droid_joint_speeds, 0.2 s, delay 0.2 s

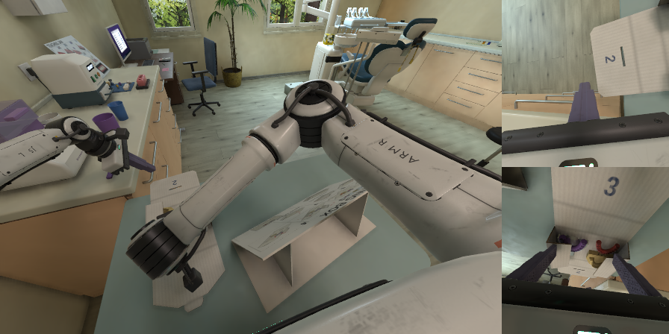R joints 94 -4 -111 108 -128 79 -69, 419 93 914, 57 10 -81, -19 98 -1, 120. L joints 83 27 -94 45 -74 58 -74, 697 198 910, 30 -34 -89, -95 -10 -28, 0. Torso joints 396. Base. Camera 147 -25 1368, 68 -22 -70, -31 -95 0

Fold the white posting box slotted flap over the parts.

[0.00, 0.00, 0.00, 0.00, 0.00, 0.00, 0.00, 0.06, -0.06, -0.03, 0.01, -0.07, 0.01, -0.04, -0.06, 1.00, -0.001, 0.000, 0.000, 0.00]
